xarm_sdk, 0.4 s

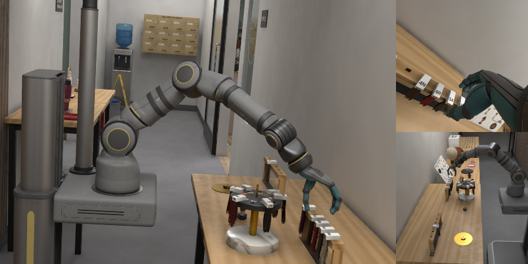R 591 -245 166, 6 -5 -100, 96 -28 7, 50, tips 13 8 105, 18 70 106, 3 71 106. Base. Camera 146 -1509 594, 9 98 -19, 99 -8 8
arm.set_servo_cartesian([590.6, -245.4, 166.4, 175.8, 1.5, 73.4])
arm.set_gripper_position(528)
arm.move_thumb(12.6, 8.0, 104.7)
arm.move_index(18.0, 70.4, 105.6)
arm.move_middle(3.0, 70.9, 105.6)
base.move(0.0, 0.0, 0.0)

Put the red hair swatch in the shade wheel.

arm.set_servo_cartesian([610.8, -216.8, 130.0, 174.9, 0.2, 89.7])
arm.set_gripper_position(532)
arm.move_thumb(12.6, 7.7, 104.7)
arm.move_index(18.0, 70.6, 105.6)
arm.move_middle(3.0, 71.0, 105.6)
base.move(0.0, 0.2, 0.0)
